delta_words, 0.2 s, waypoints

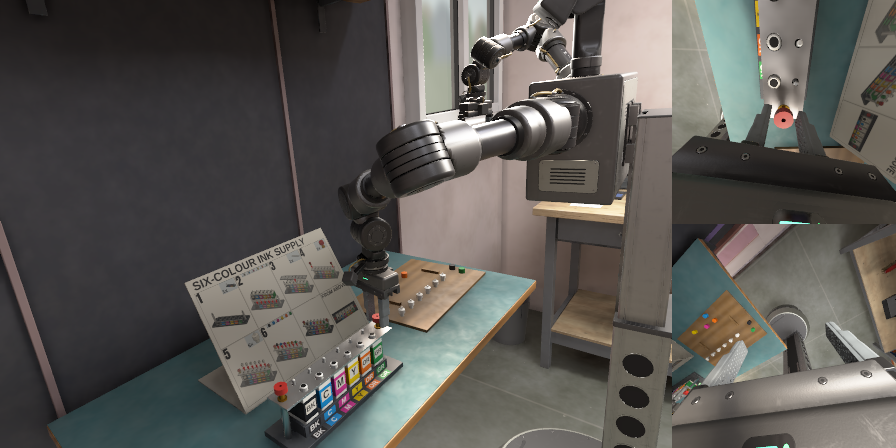R 481 176 1514, 0 100 0, 89 0 46, 110. L 47 485 857, 0 100 0, -60 0 80, 34. Base. Camera 606, -3 28 96, 100 10 0

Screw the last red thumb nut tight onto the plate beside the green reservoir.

R right 0 L right 0 ccw 27 B500500500
